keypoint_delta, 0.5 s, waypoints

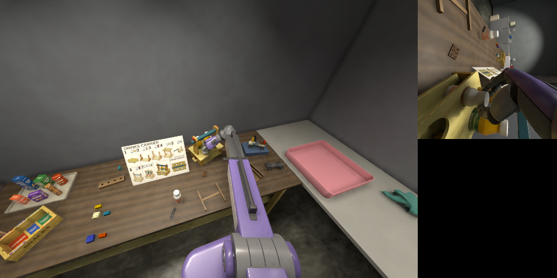R -25 755 724, -51 75 43, -65 -1 -76, 27, tips 16 25 122, 24 68 123, 6 67 122, -8 28 65, -16 31 57. Base. Camera 897, 0 67 74, 100 0 0

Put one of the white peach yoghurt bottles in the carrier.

R500504499503500505497500499t499498499i500502500m500502500r500499500l501500501 B500500500
